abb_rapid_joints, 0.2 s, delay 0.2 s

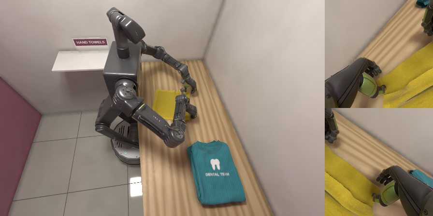R joints 67 34 -94 111 33 -76 88, 457 -74 58, -7 5 -100, 100 -2 -8, 38, tips 15 20 124, 21 73 125, 4 74 125, -13 73 121, -27 75 109. L joints 40 41 -56 108 34 -71 45, 486 148 57, -7 -3 -100, -98 20 6, 38, tips 15 -21 124, 21 -73 125, 4 -73 125, -13 -74 122, -28 -76 110. Torso joints 461. Base. Camera 182 -688 1020, 7 56 -82, 100 -1 7
T_ROB_R: MoveAbsJ [66.9,33.5,-93.8,110.6,32.9,-75.7,88.4], vmax, fine, tool0;
T_ROB_R: g_MoveTo 37.9;
T_ROB_R: Set_thumb [15.0,20.3,124.2];
T_ROB_R: Set_index [20.8,72.8,125.0];
T_ROB_R: Set_middle [3.8,73.6,124.9];
T_ROB_R: Set_ring [-12.9,73.4,121.3];
T_ROB_R: Set_little [-27.4,75.5,109.3];
T_ROB_L: MoveAbsJ [39.8,40.7,-55.6,107.5,33.8,-70.8,44.7], vmax, fine, tool0;
T_ROB_L: g_MoveTo 37.5;
T_ROB_L: Set_thumb [15.3,-20.8,124.4];
T_ROB_L: Set_index [21.1,-73.4,125.0];
T_ROB_L: Set_middle [3.9,-73.3,124.9];
T_ROB_L: Set_ring [-12.8,-74.2,121.7];
T_ROB_L: Set_little [-27.7,-75.8,109.5];
Set_torso [461.4];
Set_base [0.0,0.0,0.0];

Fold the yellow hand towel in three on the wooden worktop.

T_ROB_R: MoveAbsJ [65.4,33.1,-96.6,110.2,27.1,-75.0,91.3], vmax, fine, tool0;
T_ROB_R: g_MoveTo 38.2;
T_ROB_R: Set_thumb [14.7,20.0,124.0];
T_ROB_R: Set_index [20.8,73.4,125.1];
T_ROB_R: Set_middle [3.8,73.8,125.0];
T_ROB_R: Set_ring [-12.9,72.7,121.3];
T_ROB_L: MoveAbsJ [37.0,41.1,-56.2,106.9,29.0,-66.5,45.6], vmax, fine, tool0;
T_ROB_L: g_MoveTo 37.9;
T_ROB_L: Set_thumb [15.4,-20.5,124.4];
T_ROB_L: Set_index [21.0,-73.4,124.9];
T_ROB_L: Set_middle [4.0,-73.8,125.0];
T_ROB_L: Set_ring [-12.8,-74.3,121.7];
T_ROB_L: Set_little [-27.6,-76.2,109.5];
Set_base [0.2,0.0,0.0];
